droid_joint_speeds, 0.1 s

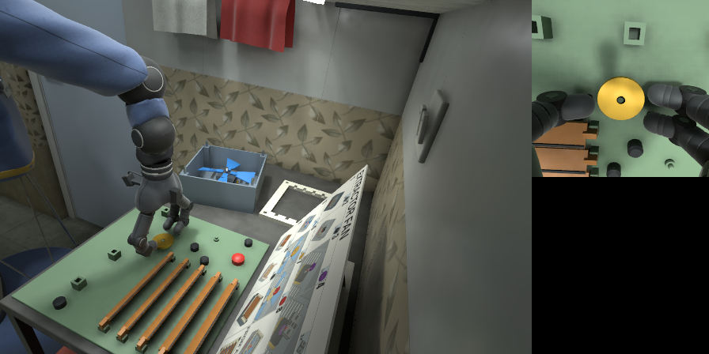R joints 28 126 -49 121 -60 19 75, 338 -763 28, 0 0 -100, 89 46 0, 48, tips 0 -36 159, 15 35 161, -15 34 160. Torso joints 532. Base. Camera 142 -1279 521, 60 62 -50, 76 -65 11

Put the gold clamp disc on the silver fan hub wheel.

[0.00, -0.02, -0.03, 0.02, 0.02, -0.04, 0.02, 0.69, 0.000, 0.000, 0.000, 0.000, 0.000, 0.000, 0.000, 0.000, 0.000, 0.000, 0.000, 0.000, 0.00]
